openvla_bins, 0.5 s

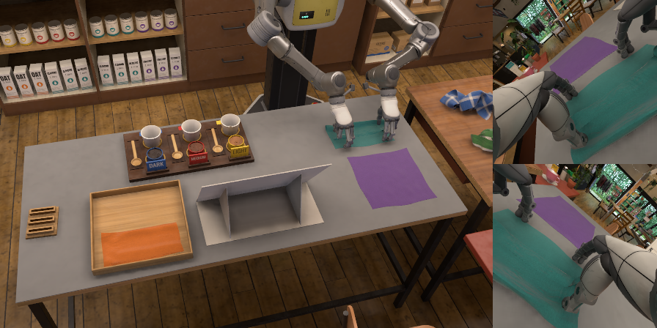R 391 -109 2001, -2 71 70, 32 67 -67, 82, tips 10 -1 132, 25 96 135, 7 97 135, -11 43 71. L 563 -138 2036, -3 71 70, -18 -69 70, 82, tips 10 2 132, 26 -96 136, 7 -96 136, -11 -43 71. Base. Camera 2231, 3 -67 -74

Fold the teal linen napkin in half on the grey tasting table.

128 126 130 132 128 129 186 129 132 129 128 128 128 128 128 128 128 128 128 126 126 130 129 128 128 191 128 126 128 128 128 128 128 128 128 128 128 128 128 128 128
